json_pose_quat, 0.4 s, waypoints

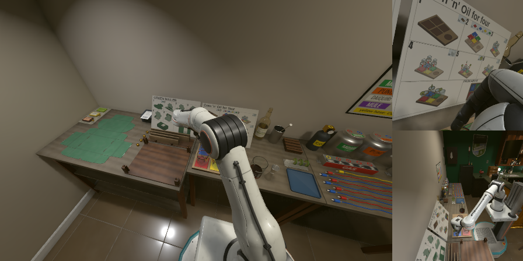R 661 285 128, 4 -9 -100, 65 -76 9, 6, tips 21 46 177, 22 85 178, 9 62 99, -14 57 88, -31 56 80. Base. Camera 22 178 816, 70 17 -69, 24 -97 0
{"arm": {"position": [0.661, 0.285, 0.128], "rotation": [0.048, 0.937, 0.347, 0.002], "gripper": 0.006, "thumb": [0.021, 0.046, 0.177], "index": [0.022, 0.085, 0.178], "middle": [0.009, 0.062, 0.099], "ring": [-0.014, 0.057, 0.088], "little": [-0.031, 0.056, 0.080]}, "base": [0.000, 0.000, 0.000]}

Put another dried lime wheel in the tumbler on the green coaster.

{"arm": {"position": [0.662, 0.275, 0.171], "rotation": [0.045, 0.941, 0.334, 0.006], "gripper": 0.005, "thumb": [0.021, 0.047, 0.177], "middle": [0.009, 0.062, 0.104], "ring": [-0.014, 0.057, 0.092], "little": [-0.030, 0.056, 0.084]}}
